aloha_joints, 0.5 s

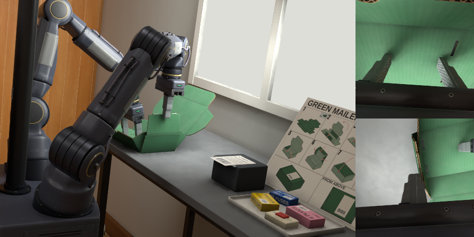R joints -33 43 12 65 -23 87 48, 467 61 138, 0 0 -100, 1 100 0, 0. L joints -9 15 -7 113 -28 44 25, 441 231 16, 21 2 -98, -8 100 0, 79. Torso joints 350. Base. Camera -486 -1507 524, 52 82 -21, 85 -51 13
[-0.165, 0.266, -0.119, 1.966, -0.496, 0.772, 0.428, 0.72, -0.579, 0.755, 0.213, 1.128, -0.402, 1.526, 0.833, 0.00, 0.350, 0.000, 0.000, 0.000]

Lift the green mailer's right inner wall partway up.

[-0.157, 0.218, -0.102, 1.917, -0.439, 0.874, 0.374, 0.80, -0.599, 0.682, 0.229, 1.166, -0.442, 1.506, 0.759, 0.39, 0.349, 0.000, 0.000, 0.000]
